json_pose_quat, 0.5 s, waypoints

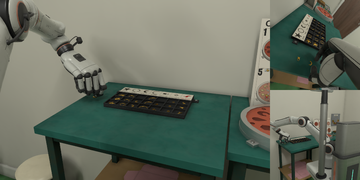R 637 291 859, 7 -1 -100, 1 -100 1, 8, tips 25 46 155, 25 88 157, 8 62 105, -14 57 94, -30 56 85. Base. Camera 16 -345 1198, 78 53 -34, 56 -83 -2
{"arm": {"position": [0.637, 0.291, 0.859], "rotation": [0.004, 0.999, 0.003, 0.033], "gripper": 0.008, "thumb": [0.025, 0.046, 0.155], "index": [0.025, 0.088, 0.157], "middle": [0.008, 0.062, 0.105], "ring": [-0.014, 0.057, 0.094], "little": [-0.030, 0.056, 0.085]}, "base": [0.000, 0.000, 0.000]}

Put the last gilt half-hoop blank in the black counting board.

{"arm": {"position": [0.649, 0.289, 0.846], "gripper": 0.007, "thumb": [0.024, 0.046, 0.154]}}
